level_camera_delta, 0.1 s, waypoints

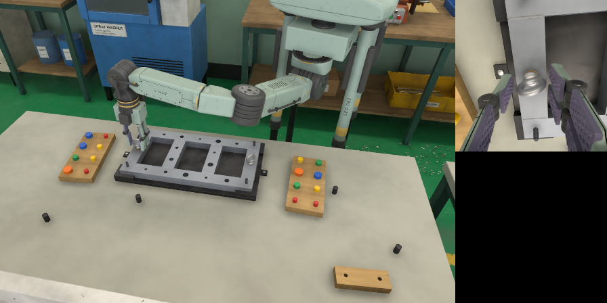R -295 738 900, 0 100 0, 96 0 -27, 41. Base. Camera 806, 0 66 76, 100 -1 0

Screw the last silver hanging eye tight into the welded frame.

R500500500500418500500 B500500500
